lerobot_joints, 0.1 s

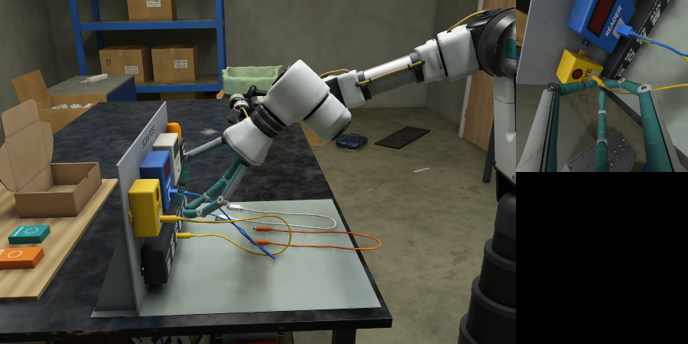R joints 71 13 -83 109 27 -95 -98, 653 107 192, 68 6 -73, -73 -7 -69, 17, tips 0 -18 199, 12 6 200, -11 7 199. Torso joints 348. Camera 453 831 541, 9 -93 -36, -100 -9 -2
{"j1.pos": 70.6, "j2.pos": 13.2, "j3.pos": -82.6, "j4.pos": 108.7, "j5.pos": 27.0, "j6.pos": -94.7, "j7.pos": -97.9, "grip.pos": 9, "thumb_x.pos": 0.0, "thumb_y.pos": -17.5, "thumb_z.pos": 199.4, "index_x.pos": 11.9, "index_y.pos": 6.4, "index_z.pos": 199.6, "middle_x.pos": -11.1, "middle_y.pos": 6.9, "middle_z.pos": 199.2, "t1.pos": 347.8}

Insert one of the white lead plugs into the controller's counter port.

{"j1.pos": 68.5, "j2.pos": 18.1, "j3.pos": -82.7, "j4.pos": 120.0, "j5.pos": 25.8, "j6.pos": -100.8, "j7.pos": -94.3, "grip.pos": 10, "thumb_x.pos": 0.0, "thumb_y.pos": -17.7, "thumb_z.pos": 199.1, "index_x.pos": 12.4, "index_y.pos": 6.0, "index_z.pos": 199.4, "middle_x.pos": -10.8, "middle_y.pos": 6.8, "middle_z.pos": 199.1, "t1.pos": 347.8}
